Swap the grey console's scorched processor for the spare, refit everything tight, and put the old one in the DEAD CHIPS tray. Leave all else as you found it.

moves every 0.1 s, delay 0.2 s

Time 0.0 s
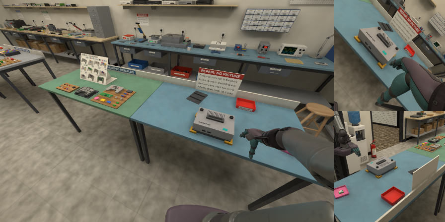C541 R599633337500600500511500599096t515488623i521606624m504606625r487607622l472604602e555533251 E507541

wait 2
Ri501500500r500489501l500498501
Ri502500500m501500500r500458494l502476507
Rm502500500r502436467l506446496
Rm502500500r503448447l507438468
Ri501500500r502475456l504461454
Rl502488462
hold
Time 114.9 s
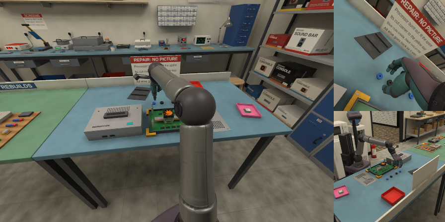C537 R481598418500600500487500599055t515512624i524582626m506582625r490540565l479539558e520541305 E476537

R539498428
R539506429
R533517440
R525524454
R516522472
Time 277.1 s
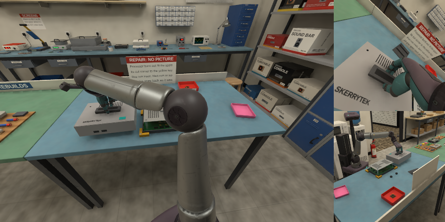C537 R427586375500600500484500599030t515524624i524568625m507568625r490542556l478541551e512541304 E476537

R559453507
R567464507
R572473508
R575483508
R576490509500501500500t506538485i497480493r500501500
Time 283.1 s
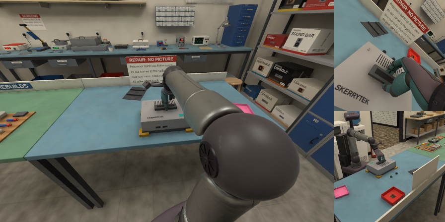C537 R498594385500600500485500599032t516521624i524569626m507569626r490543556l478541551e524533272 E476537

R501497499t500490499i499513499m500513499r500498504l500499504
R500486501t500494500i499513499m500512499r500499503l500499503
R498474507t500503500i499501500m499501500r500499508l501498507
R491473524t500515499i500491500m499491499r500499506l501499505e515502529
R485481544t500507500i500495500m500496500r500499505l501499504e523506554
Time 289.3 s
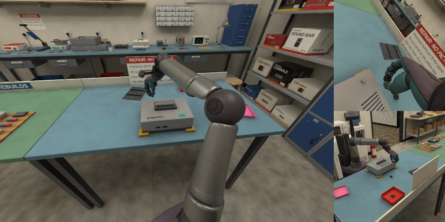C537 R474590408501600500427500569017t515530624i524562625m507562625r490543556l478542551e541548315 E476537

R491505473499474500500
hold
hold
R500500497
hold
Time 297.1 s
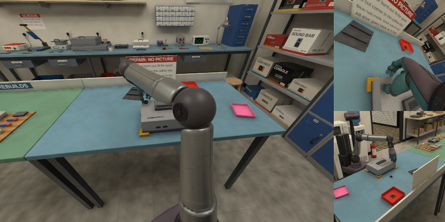C537 R470594403500600500543500590028t520524625i523567625m506567625r490540566l478539560e516542307 E476537

R518500490t492504499
R512500485t491499500
R505500483t493495500
R497500483t495492501
R491500486t498493501e502498495
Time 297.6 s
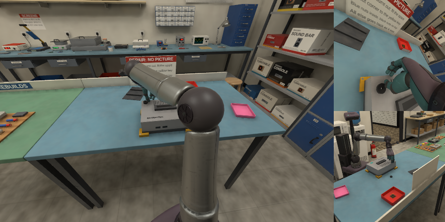C537 R475594400500600500543500590019t512533623i523567625m506567625r490540566l478539560e519540302 E476537

R486500491t501492502
R484500497t503493501
R483500503t505494501
R484500509t508496501
R489499513t511500501
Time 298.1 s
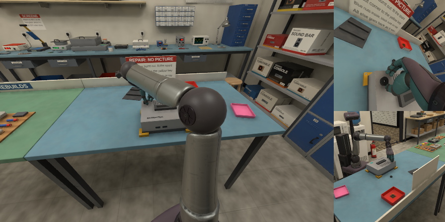C537 R471594397500600500543500590029t506523624i523567625m506567625r490540566l478539560e518540303 E476537

R497500516t511505500
R505499516t508508500
R512499513t504509499
R516499507t501507499
R518499502t498506499
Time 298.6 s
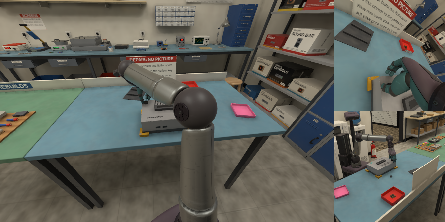C537 R469594403500600500543500590029t520523625i523567625m506567625r490540566l478539560e516542308 E476537

R518500495t495504500
R517500490t492502500
R512500484t490498500
R505500482t490494501
R497500483t492491501
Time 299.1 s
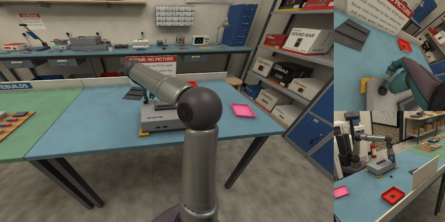C537 R475594402500600500543500590017t519535623i523567625m506567625r490540566l478539560e519540304 E476537

R490501486t495490502
R485500490t498489502
R482500496t501490502
R482500502t503492501
R484500508t507495501
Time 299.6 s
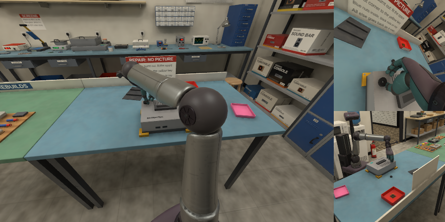C537 R472594397500600500543500590029t507523624i523567625m506567625r490540566l478539560e518539302 E476537

R490500513t509500501
R496500515t510504500
R504500515t508508500
R510499513t505511499
R516499508t502512499
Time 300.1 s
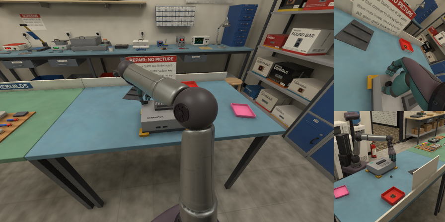C537 R468594401500600500543500590035t516517625i523567625m506567625r490540566l478539560e516542307 E476537

R519499502t499512498
R519499496t496510498
R517500489t493506499e511494487
R512500485t491500500
R506500484t492496501
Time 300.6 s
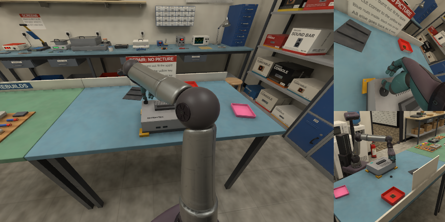C537 R474594403500600500543500590018t521534623i523567625m506567625r490540566l478539560e518541305 E476537

R502500487t493493501
Rt496491502
Rt498492501
Rt500493501
Rt501494501
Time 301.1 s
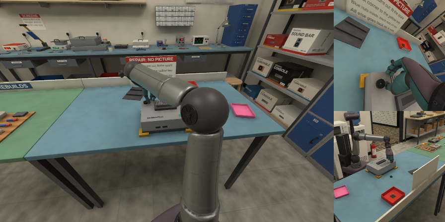C537 R475594399500600500543500590023t511529624i523567625m506567625r490540566l478539560e520539302 E476537

Rt503496501
R500499498
R496499495t504499500
R491499493t504500500
R486500494t504501500
R483500498t505501500
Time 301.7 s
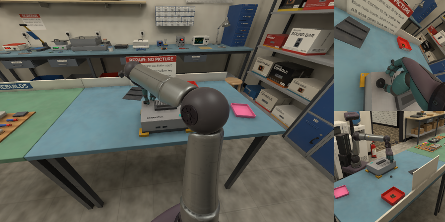C537 R474594398500600500543500590028t512524624i523567625m506567625r490540566l478539560e519539301 E476537

R483500504
R485500510t508502500
R491499515t508505500
R498500517t507508500
R505499516t504509499
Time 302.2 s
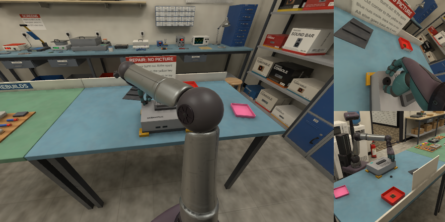C537 R469594398500600500542500591032t515520625i523567625m506567625r490540566l478539560e517541305 E476537

R512499513t501508499
R516499507t499505499
R518499502t497503500
R517500495t496501500
R516500489t494498500
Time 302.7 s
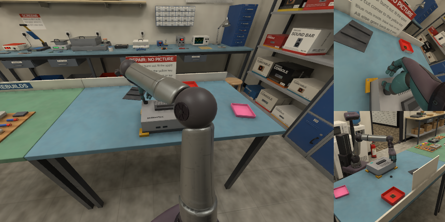C537 R471594404500600500543500590021t521531624i523567625m506567625r490540566l478539560e517542307 E476537

R511500484t493496500
R505500482t492493501
R497500483t494491501
R490500486t496490502
R484500490t499490502
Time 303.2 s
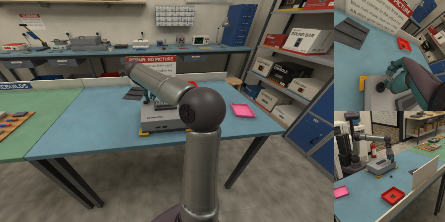C537 R475594399500600500543500590020t513532623i523567625m506567625r490540566l478539560e519539302 E476537

R482500496t501491502
R482500502t504492501
R484500508t507495501
R488500513t510499501
R493500516t513503501
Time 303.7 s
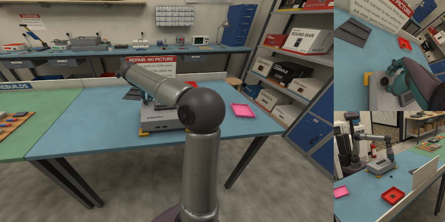C537 R471594398500600500543500590031t505521624i523567625m506567625r490540566l478539560e517540304 E476537

R502499516t513508500e500507514
R510499514t508511499
R516499507t503511498
R518499501t500509498
R518500494t496506499
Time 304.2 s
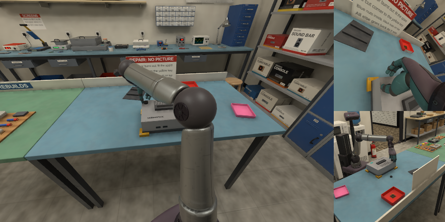C537 R470594403500600500543500590030t521522625i523567625m506567625r490540566l478539560e517542308 E476537

R516500489t494502500
R511500485t492499501
R504500483t492495501
R496500483t493493501
R489500484t496491501
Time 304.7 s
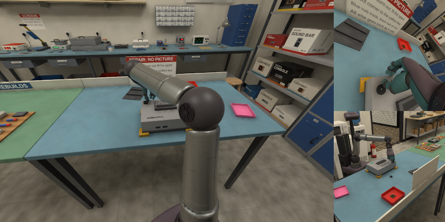C537 R475594401500600500543500590018t518534623i523567625m506567625r490540566l478539560e520540303 E476537

R482499486t498491501
R479499488500493500500t501491502
R482500491500472501500t504490502
R489500494500451500500t507493502
R498499497500437500500t504499501e532494481
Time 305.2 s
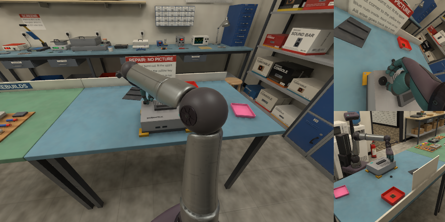C537 R471594396500600500540500592027t509525624i523567625m506567625r490540566l478539560e519539300 E476537

R501498499501433500500t502502500
R502499500501432501500t501504500
R502499501501431501500e548515527
R502499501501429502500t500503499i501500500
R502498501501427502500t500505499i501499500m501498500
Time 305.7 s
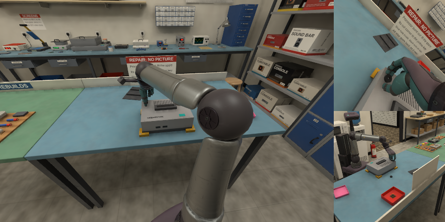C537 R469594395501600498461502592027t515525625i523567625m506567625r490540566l478539560e532539299 E476537

R502498500501439502500t499506499i500496500m501495500
R502498500500458502500t499499500
Rt498499500i500496500m500495500
R501499500500492501500i500496500
Rt500506499i500498500m499497499
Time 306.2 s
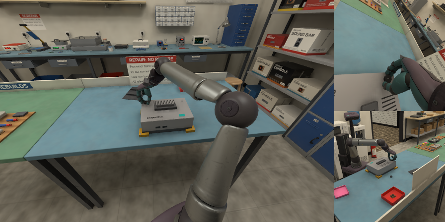C537 R469594395500600500407500536022t516527624i524564625m507564626r490540566l478539560e546550316 E476537

Rt501513497i499496498m499495497r500500497l501500497
Rt501513497i499495498
Rt501513496i499493497m500494497r500500497
Rt501513496r500500497l501500498
Rt501514496i499492498m500493498r500500497l501500498
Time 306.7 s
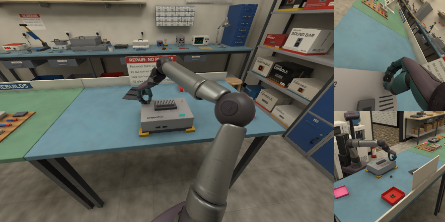C537 R469594395500600500405500533018t515530624i524563625m506562625r490540563l479539557e546551317 E476537

R500499499500501500500t501515496m500493497l500500498
R500499499500517500500i498491498r500500497l500500498
R500499499500539500500m500492497l500500498
R500499498500558500500t502516495r500501497l500501498
R501499499500567500500t504518494i499492497m499492497l500501498
